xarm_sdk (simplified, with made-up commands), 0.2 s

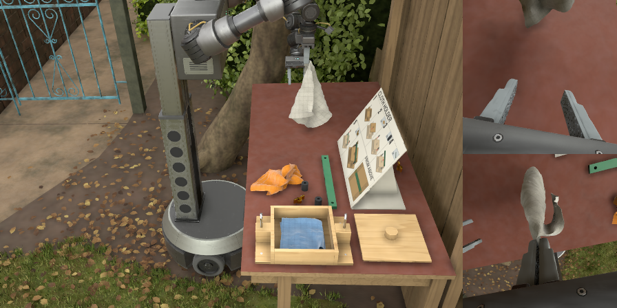R 467 -67 1152, 0 1 -100, 2 -100 -1, 2. L 443 161 931, 1 -63 -78, -100 -2 0, 60. Base. Camera 365 -1809 1968, -10 80 -59, 99 9 -5
right.set_servo_cartesian([467.4, -67.0, 1151.6, -179.4, 0.3, 1.3])
right.set_gripper_position(13)
left.set_servo_cartesian([442.8, 161.1, 930.9, -179.7, -39.1, -89.1])
left.set_gripper_position(462)
base.move(0.0, 0.0, 0.0)

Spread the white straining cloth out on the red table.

right.set_servo_cartesian([467.3, -66.8, 1151.4, -179.4, 0.3, 1.3])
right.set_gripper_position(0)
left.set_servo_cartesian([442.6, 163.8, 929.5, -179.9, -39.0, -88.7])
